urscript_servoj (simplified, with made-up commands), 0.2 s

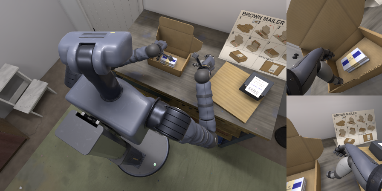R joints 13 32 -16 126 13 -70 80, 556 -195 936, 46 51 -73, 82 -56 12, 70, tips 15 4 124, 21 89 125, 4 89 125, -12 90 122, -27 89 109. L joints 43 16 -56 111 1 -102 50, 539 56 898, 16 18 -97, -99 2 -16, 85, tips 15 3 124, 20 -96 126, 4 -97 125, -13 -97 121, -27 -94 107. Torso joints 670. Base. Camera -80 -258 1722, 32 29 -90, 49 -86 -11
right: servoj([0.2277, 0.5565, -0.2845, 2.1931, 0.2203, -1.2256, 1.3887])
right: rq_move(70)
right: set_thumb([0.015, 0.004, 0.124])
right: set_index([0.021, 0.089, 0.125])
right: set_middle([0.004, 0.089, 0.125])
right: set_ring([-0.012, 0.090, 0.122])
right: set_little([-0.027, 0.089, 0.109])
left: servoj([0.7440, 0.2786, -0.9729, 1.9386, 0.0199, -1.7758, 0.8662])
left: rq_move(29)
left: set_thumb([0.015, 0.003, 0.124])
left: set_index([0.020, -0.096, 0.126])
left: set_middle([0.004, -0.097, 0.125])
left: set_ring([-0.013, -0.097, 0.121])
left: set_little([-0.027, -0.094, 0.107])
set_torso([0.670])
set_base([0.000, 0.000, 0.0000])

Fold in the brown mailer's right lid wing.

right: servoj([0.2553, 0.5123, -0.2226, 2.0928, 0.1926, -1.1327, 1.4538])
right: rq_move(69)
right: set_thumb([0.015, 0.005, 0.124])
right: set_little([-0.027, 0.091, 0.108])
left: servoj([0.7593, 0.2493, -0.9800, 1.7930, 0.0491, -1.7471, 0.8310])
left: rq_move(28)
left: set_little([-0.027, -0.097, 0.106])
set_base([0.000, 0.000, 0.0003])
